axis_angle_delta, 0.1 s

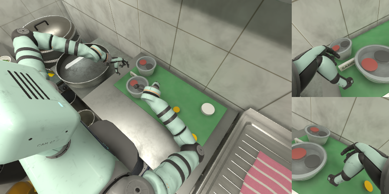R 450 52 142, 1 42 -91, 100 0 1, 45, tips 12 0 102, 13 79 102, 5 36 63. L 451 280 141, 1 -42 -91, -100 0 0, 45, tips 13 0 101, 13 -79 102, 5 -37 63. Base. Camera 129 -221 803, 35 34 -87, 66 -75 -3

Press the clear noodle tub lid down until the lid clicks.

right position: 0.0 -0.1 -0.1; rotation: -0.78 0.06 0.62 0.2; gripper: 4.6; thumb: 0.0 0.0 0.0; index: 0.0 0.0 0.0; middle: 0.0 0.0 0.0
left position: -0.1 -0.1 -0.1; gripper: 4.6; thumb: 0.0 0.0 0.1; index: 0.0 0.0 0.0; middle: 0.0 0.0 -0.1
base: 0.0 0.0 0.0
